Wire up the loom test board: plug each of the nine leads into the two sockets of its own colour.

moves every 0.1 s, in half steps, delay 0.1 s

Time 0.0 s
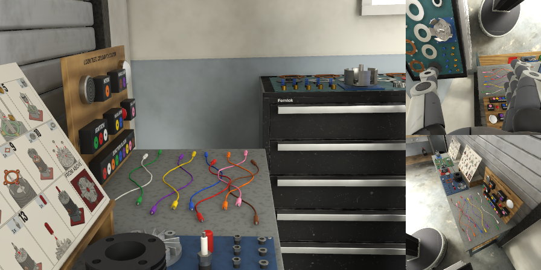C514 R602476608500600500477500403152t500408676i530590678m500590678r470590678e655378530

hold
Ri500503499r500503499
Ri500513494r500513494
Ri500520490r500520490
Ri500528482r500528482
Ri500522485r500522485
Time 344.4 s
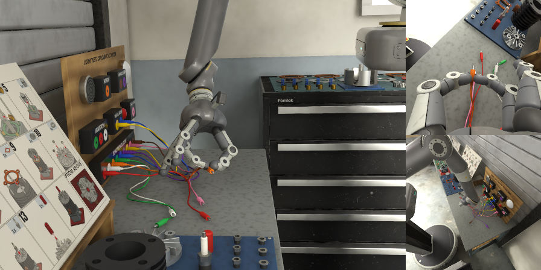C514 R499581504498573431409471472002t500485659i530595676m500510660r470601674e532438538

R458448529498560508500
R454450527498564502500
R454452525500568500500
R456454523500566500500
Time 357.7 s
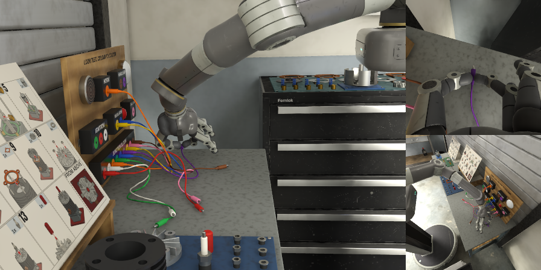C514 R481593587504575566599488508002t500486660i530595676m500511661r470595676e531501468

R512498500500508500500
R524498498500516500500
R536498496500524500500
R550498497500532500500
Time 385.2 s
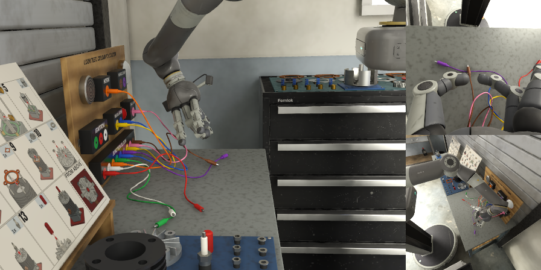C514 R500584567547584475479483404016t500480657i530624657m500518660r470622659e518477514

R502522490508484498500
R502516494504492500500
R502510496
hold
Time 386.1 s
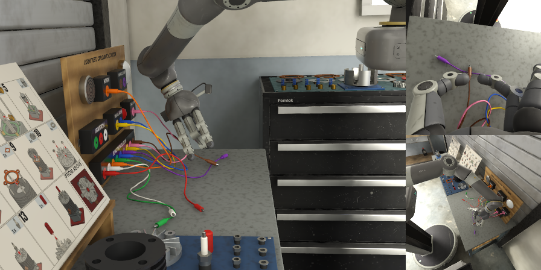C514 R501589566550585483489487401016t500480657i530624657m500518660r470622659e518481510

R510532502492498494500
R508538500496500492500
R506536498500500494500
R504528500
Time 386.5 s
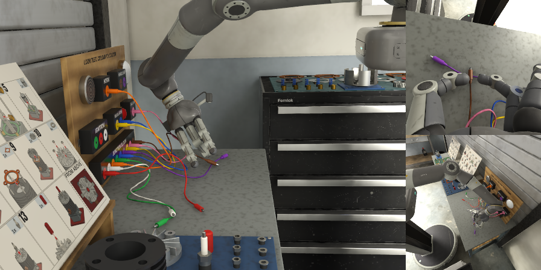C514 R503596566554582481489484402016t500480657i530624657m500518660r470622659e518487515

R502518500500500500500
R500512500t500504500m500496500r500503498
R500508500m500495500
Rt500504500
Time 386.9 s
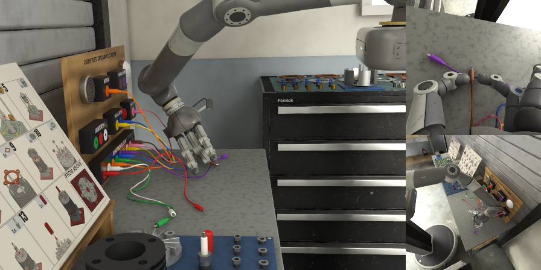C514 R503599566555581480489484402011t500482657i530624657m500516660r470623658e518489516

Rt500504500m500495500
R500502500m500495500
R500506500504500500500t500503500m500495500
R500512500508500500500t500499500m500499500
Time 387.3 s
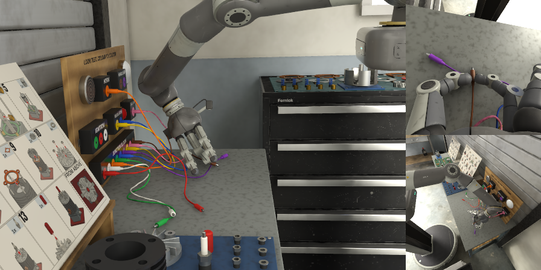C514 R503600566555582481489485402004t500485658i530624657m500511660r470625657e518490515

R500508498508500500500t500506496i500497503m500489493r500497503
Rt500513491i500493506m500478484r500493506
Rt500522485i500493506m500467473r500493506
Rt500523484i500492506m500466472r500492506
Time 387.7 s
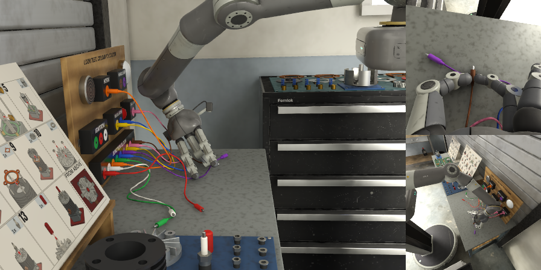C514 R503601566554582484489488401003t500485657i530619662m500511660r470620661e518490513

R500502500i500492506m500465472r500492506
Ri500492506r500492506
R500498502t500523484i500492505m500464471r500492506
R502492502i500492505r500492505
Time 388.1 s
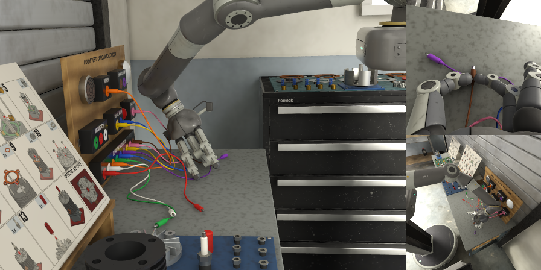C514 R503601566554582484489488401003t500485658i530610668m500511661r470615665e518490513

R502486502i500492505r500492505
R500482500t500524483i500492505m500463470r500492505
R500476500t500523484i500493504m500465472r500492505
R500474500500500498500t500520486i500494503m500468476r500492505
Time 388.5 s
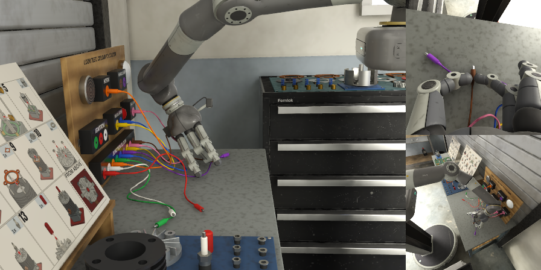C514 R503597566554582484489488401002t500486659i530601674m500511662r470606671e518487512

R500474500t500517488i500493503m500473480r500492505
R500478500t500514491i500494503m500477485r500491504
R500488500t500512492i500496502m500479487r500494503
Rr500497501
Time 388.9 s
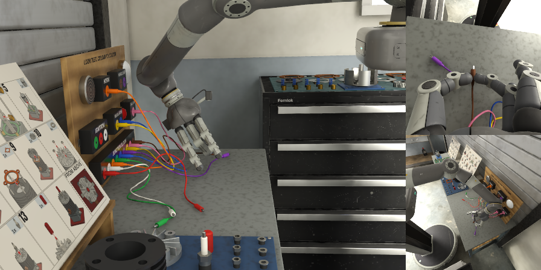C514 R503592566555582484489488401002t500486659i530594677m500511662r470595676e518484511

R500500500i500501499r500498501
hold
R500498500
R500492500
R498486500
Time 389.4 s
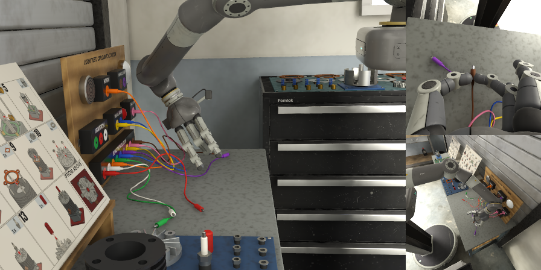C514 R503592566555582484489488401002t500486659i530595676m500511662r470594677e518484511

R494478500494508500500i500499500r500501499
R492474502488518502500
R488472504484528502500t500514491m500478485
R484468502482536502500t500515490m500476483
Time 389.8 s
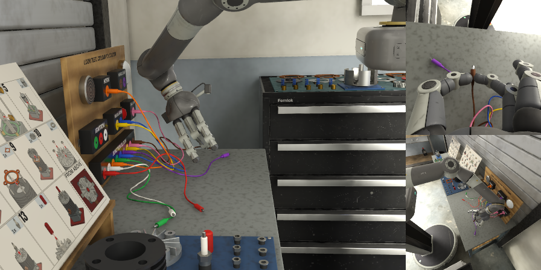C514 R501586566551581471477481405002t500486659i530594676m500511662r470594676e518479519

R478464502480544504500t500517488i500501500m500473480
R476462502482552506500t500519487m500470477
R474460502486560504500t500521485m500467474
R474458498492566502500t500523483m500464470
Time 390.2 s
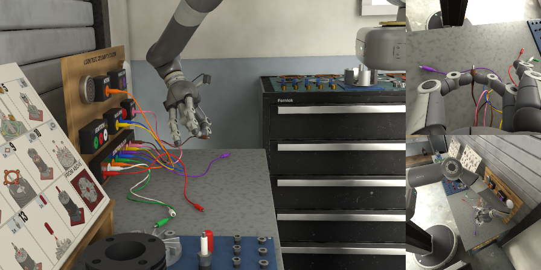C514 R495578565533577446444469423002t500486659i530595676m500511662r470595676e521471536

R474458498496568500500t500524482m500463468e514446522
R476460496496570500500
R476462498496570500500
R478464498496566498500
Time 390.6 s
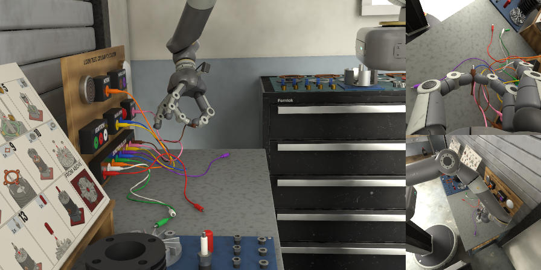C514 R489569564500576435413468463002t500486659i530595676m500511662r470595676e524458539

R478466496496566498500
R478466492498566500500
R478466492498566502500e514440466
R476468494498566502500e517442460
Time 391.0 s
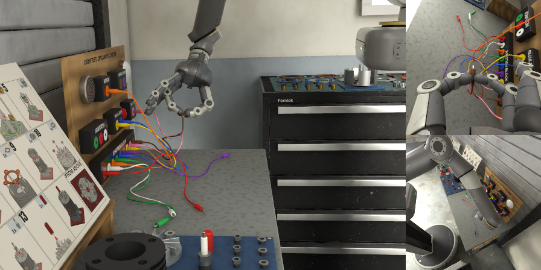C514 R483561563468574441406468511002t500486659i530595676m500511662r470595676e528444534

R474470492498566502500e519442456
R474470492498564502500e521442450
R474470492500562506500e523446444
R472470490502562508500e525450434
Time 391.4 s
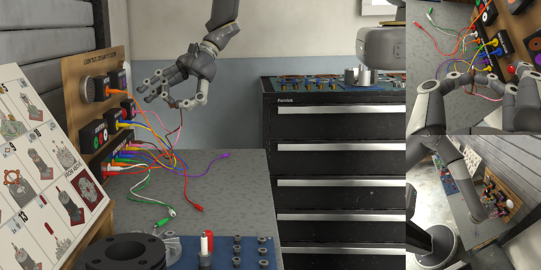C514 R476555562441572463424466556002t500486659i530595676m500511662r470595676e532431523

R472472490504562506500e527454426
R470472488504560506500e527458420
R466470488506560506500e529468410
R462470488506560506500e529478400
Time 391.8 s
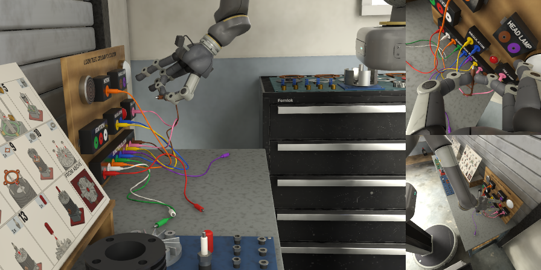C514 R470548561428570497459462583002t500486659i530595676m500511662r470595676e538422506

R460470487506560506500
R456472487508558504500
R454474487508552504500
R452476489508546504500
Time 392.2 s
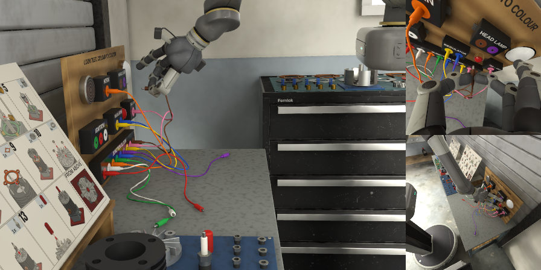C514 R461542560432567530499458591002t500486659i530595676m500511662r470595676e544421485

R452482491506534502500
R454488493506522502500
R466496500504512500500
R476498500
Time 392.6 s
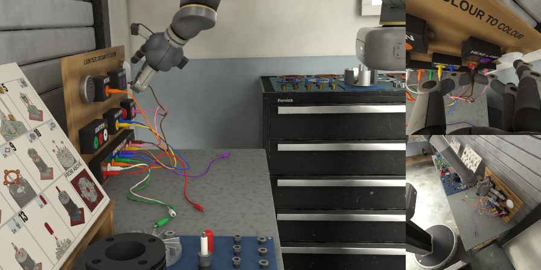C514 R453540559439565545517456588002t500486659i530595676m500511662r470595676e544427476

Rt500522484i500498501m500466473r500498501
R496500502t500519487i500494502m500470478r500493503
Rt500515490i500493503m500475483r500492503
Rt500512492i500496502m500479487r500495502
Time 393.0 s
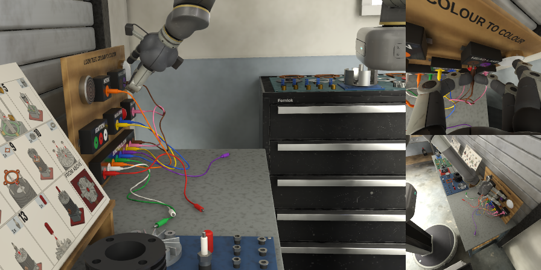C514 R451540559439565545517455588002t500486659i530590678m500511662r470590678e543427476

R500498500i500500499r500501500
Ri500503498r500504498
hold
Ri500504499r500504498
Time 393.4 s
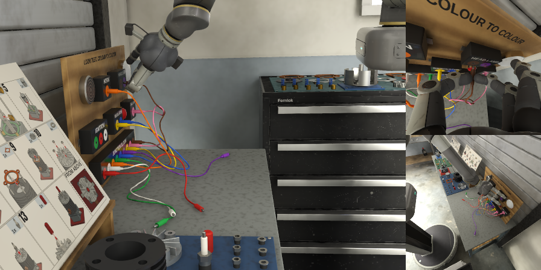C514 R451540559439565545517455588002t500486659i530591677m500511662r470591678e543427476

R498498500
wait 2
R502500500
R500502500
R498504502
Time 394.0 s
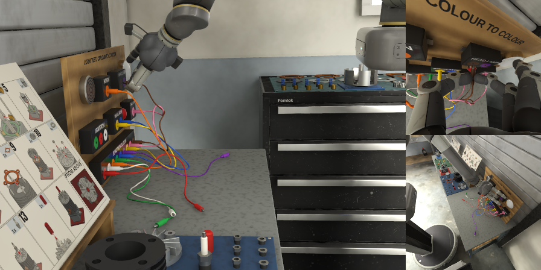C514 R451540559439565545517455588002t500486659i530594677m500511662r470594677e543427476

R494504502
R492502502
R492500502
R492500502
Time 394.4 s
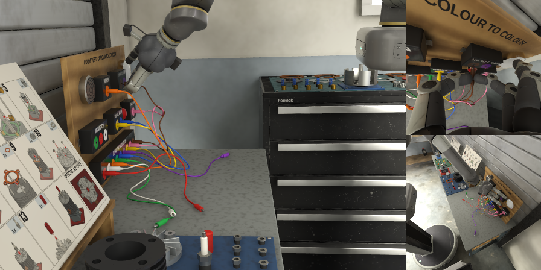C514 R450540559439565545517455588002t500486659i530594677m500511662r470594677e542428477

R494500500
Rt500514491i500501499m500478485r500501500
R494500498t500516490m500474482
Rt500518488m500471479
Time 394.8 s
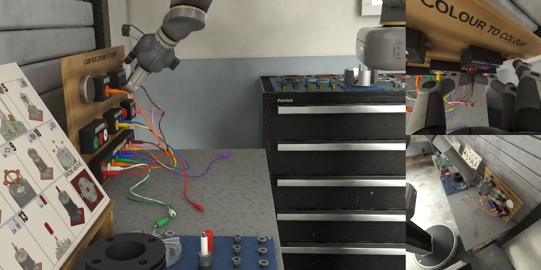C514 R449540560439565545517455588002t500486659i530594677m500511662r470594676e542428477

R494498500t500520486m500468475
R492498500t500522484m500465472
Rt500524482m500463468
hold
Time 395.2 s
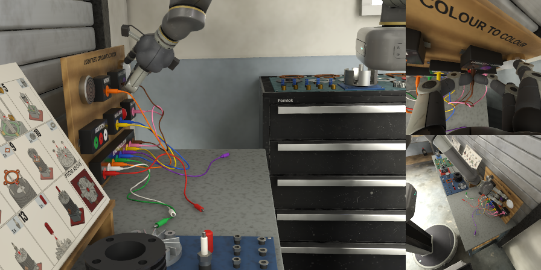C514 R449541560439565545517455588002t500486659i530595676m500511662r470595676e542428477

hold
R494496500
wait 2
R492496500
hold
R490496502
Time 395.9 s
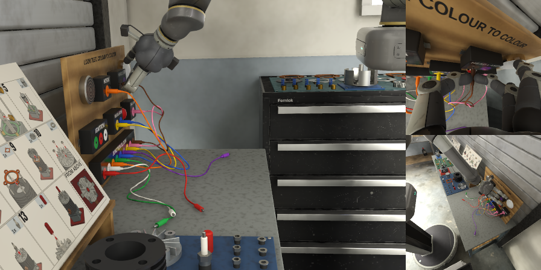C514 R448540560439565545517455588002t500486659i530595676m500511662r470595676e542428477

R490494502
R490494502
hold
hold
R492494500
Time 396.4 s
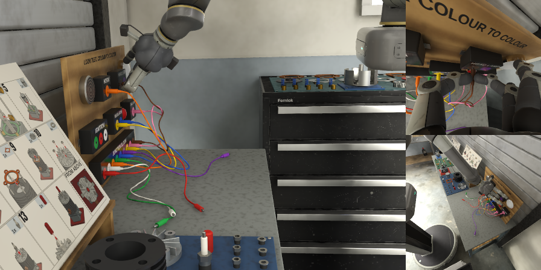C514 R448540560439566545517455588002t500486659i530595676m500511662r470595676e542428478

R494494498t500519487m500470478
Rt500507496m500488494
Rt500499500m500501500
Rt500498500m500502500
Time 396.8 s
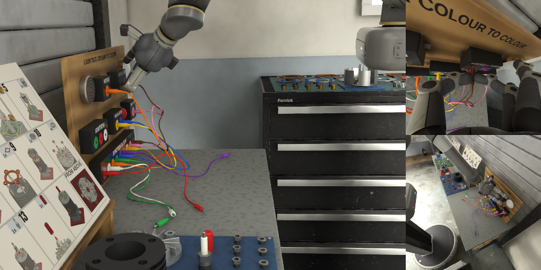C514 R448540560439565545517455588002t500485659i530595676m500511662r470595676e542428478

R496498500t500496500m500504500
Rt500495500i500502499m500506500r500502499
Rt500495499i500514492m500507499r500516492
Rt500497499i500520489m500504499r500519489
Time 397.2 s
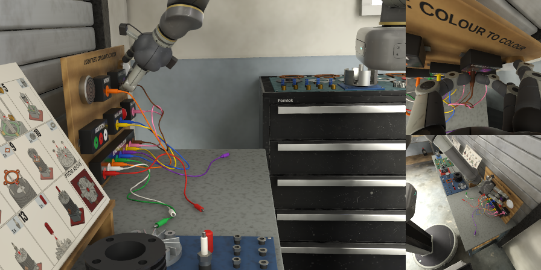C514 R447540560439565545517455588012t500481659i530598675m500516662r470598675e542428478

Ri500518489m500502499r500518489
Ri500513491m500500499r500512491
R500502500502500502500i500511492r500512491
R502508502510504510500i500508494r500509492
